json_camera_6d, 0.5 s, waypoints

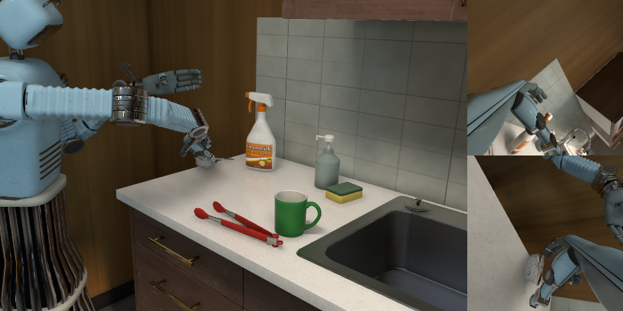R -98 0 1610, 59 65 48, -48 -20 85, 101, tips 16 30 127, 26 147 127, 6 147 127, -9 63 72, -21 60 63. L -181 -269 1605, 49 22 -84, -86 29 -42, 108, tips 16 -23 126, 25 -155 127, 7 -155 127, -11 -156 122, -28 -156 103. Camera 523, 0 -96 -30
{"right": {"position": [-0.098, 0.000, 1.610], "rotation": [-0.649, 0.734, -0.197, -0.484, -0.199, 0.852], "gripper": 0.101, "thumb": [0.016, 0.030, 0.127], "index": [0.026, 0.147, 0.127], "middle": [0.006, 0.147, 0.127], "ring": [-0.009, 0.063, 0.072], "little": [-0.021, 0.060, 0.063]}, "left": {"position": [-0.181, -0.269, 1.605], "rotation": [-0.157, -0.931, -0.329, -0.857, 0.294, -0.423], "gripper": 0.108, "thumb": [0.016, -0.023, 0.126], "index": [0.025, -0.155, 0.127], "middle": [0.007, -0.155, 0.127], "ring": [-0.011, -0.156, 0.122], "little": [-0.028, -0.156, 0.103]}}

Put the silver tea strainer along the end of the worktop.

{"right": {"position": [-0.098, 0.018, 1.616], "rotation": [-0.645, 0.737, -0.201, -0.491, -0.198, 0.848], "gripper": 0.086, "thumb": [0.016, 0.036, 0.127], "index": [0.026, 0.137, 0.127], "middle": [0.006, 0.138, 0.127], "ring": [-0.009, 0.063, 0.072], "little": [-0.020, 0.060, 0.064]}, "left": {"position": [-0.181, -0.269, 1.605], "rotation": [-0.158, -0.931, -0.329, -0.857, 0.294, -0.422], "gripper": 0.108, "thumb": [0.016, -0.023, 0.126], "index": [0.025, -0.155, 0.127], "middle": [0.007, -0.155, 0.127], "ring": [-0.011, -0.156, 0.122], "little": [-0.028, -0.156, 0.103]}}
